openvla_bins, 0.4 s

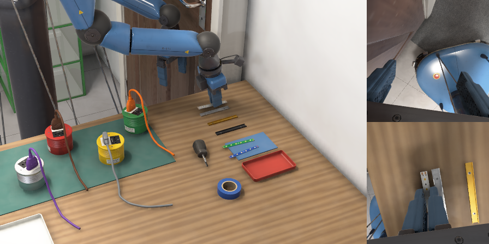R 100 -66 1880, 15 68 72, 43 61 -67, 9. L -36 -160 2102, 5 82 56, -61 47 -64, 94. Camera 1898, 2 -79 -61

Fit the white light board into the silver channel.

133 138 123 126 123 129 17 128 128 128 128 128 128 255
